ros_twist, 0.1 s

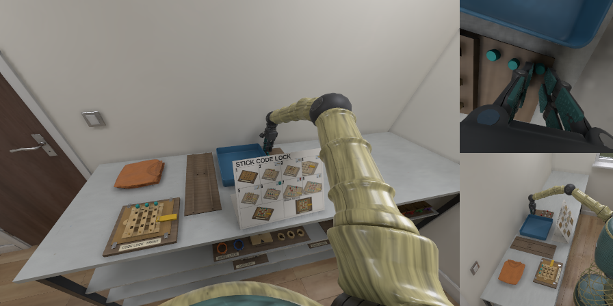R 940 -531 868, 0 0 -100, 100 -8 0, 21. Base. Camera 135 -24 1501, 77 -21 -60, -27 -96 0

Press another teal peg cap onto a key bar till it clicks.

twist: {linear: {x: 0.000, y: 0.000, z: 0.000}, angular: {x: 0.00, y: 0.00, z: 0.00}}
gripper: {position: 0.021}
cmd_vel: {linear: {x: 0.000, y: 0.000}, angular: {z: 0.00}}
